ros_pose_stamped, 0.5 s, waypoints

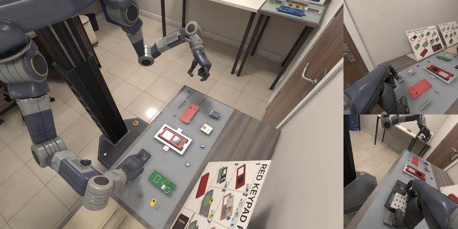R 412 -209 41, -19 1 -98, 2 100 0, 24, tips 16 19 107, 17 73 108, 6 44 68, -10 40 61, -21 40 55. L 410 295 139, 8 -52 -85, -96 19 -21, 32, tips 16 -15 108, 16 -79 109, 6 -43 74, -10 -40 66, -22 -39 60. Base. Camera 685 -276 736, -34 45 -82, 81 58 -2
right_pose: {position: {x: 0.4120, y: -0.2094, z: 0.0410}, orientation: {x: -0.009, y: -0.995, z: -0.002, w: 0.095}}
right_gripper: {position: 0.0242}
right_thumb: {thumb_x: 0.0162, thumb_y: 0.0193, thumb_z: 0.1069}
right_index: {index_x: 0.0166, index_y: 0.0731, index_z: 0.1078}
right_middle: {middle_x: 0.0064, middle_y: 0.0439, middle_z: 0.0680}
right_ring: {ring_x: -0.0098, ring_y: 0.0400, ring_z: 0.0605}
right_little: {little_x: -0.0209, little_y: 0.0401, little_z: 0.0546}
left_pose: {position: {x: 0.4104, y: 0.2945, z: 0.1391}, orientation: {x: 0.588, y: -0.760, z: 0.240, w: 0.136}}
left_gripper: {position: 0.0316}
left_thumb: {thumb_x: 0.0159, thumb_y: -0.0148, thumb_z: 0.1080}
left_index: {index_x: 0.0159, index_y: -0.0792, index_z: 0.1089}
left_middle: {middle_x: 0.0060, middle_y: -0.0434, middle_z: 0.0739}
left_ring: {ring_x: -0.0098, ring_y: -0.0403, ring_z: 0.0658}
left_little: {little_x: -0.0215, little_y: -0.0391, little_z: 0.0597}
base: {forward: 0.0000, left: 0.0000, turn_left: 0.000}

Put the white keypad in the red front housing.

right_pose: {position: {x: 0.4194, y: -0.0955, z: 0.0531}, orientation: {x: 0.001, y: -0.994, z: -0.011, w: 0.113}}
right_gripper: {position: 0.0094}
right_thumb: {thumb_x: 0.0162, thumb_y: 0.0253, thumb_z: 0.1049}
right_index: {index_x: 0.0175, index_y: 0.0662, index_z: 0.1054}
right_middle: {middle_x: 0.0065, middle_y: 0.0449, middle_z: 0.0626}
right_ring: {ring_x: -0.0098, ring_y: 0.0410, ring_z: 0.0570}
right_little: {little_x: -0.0214, little_y: 0.0411, little_z: 0.0510}
left_pose: {position: {x: 0.4105, y: 0.2948, z: 0.1391}, orientation: {x: 0.588, y: -0.760, z: 0.240, w: 0.136}}
left_thumb: {thumb_x: 0.0158, thumb_y: -0.0145, thumb_z: 0.1080}
left_index: {index_x: 0.0160, index_y: -0.0795, index_z: 0.1086}
left_middle: {middle_x: 0.0061, middle_y: -0.0435, middle_z: 0.0740}
left_little: {little_x: -0.0214, little_y: -0.0391, little_z: 0.0598}
base: {forward: -0.0001, left: 0.0000, turn_left: 0.000}
